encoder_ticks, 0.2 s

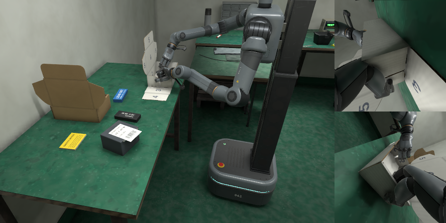R joints 44 51 -51 94 87 -48 -68, 623 -109 41, 41 7 -91, -11 99 2, 20, tips 16 29 123, 25 66 124, 6 65 124, -14 62 121. L joints 3 25 -33 106 -4 -27 -46, 611 113 49, 88 22 -42, -25 97 -1, 0, tips 15 -36 109, 24 -51 107, 6 -45 64, -14 -43 57. Torso joints 642. Base. Camera 124 1356 662, 27 -80 -54, -95 -30 -2
2546,2623,1471,3122,3039,1500,1276,20,16,29,123,25,66,124,6,65,124,-14,62,121,2087,2331,1670,3257,2007,1745,1521,0,15,-36,109,24,-51,107,6,-45,64,-14,-43,57,642,0,0,2048

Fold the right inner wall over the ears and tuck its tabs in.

2534,2620,1484,3105,3070,1503,1244,4,18,44,119,24,58,122,6,62,123,-14,60,121,2079,2321,1673,3245,1984,1770,1512,0,21,-59,94,23,-35,96,6,-45,63,-13,-42,56,641,0,0,2048
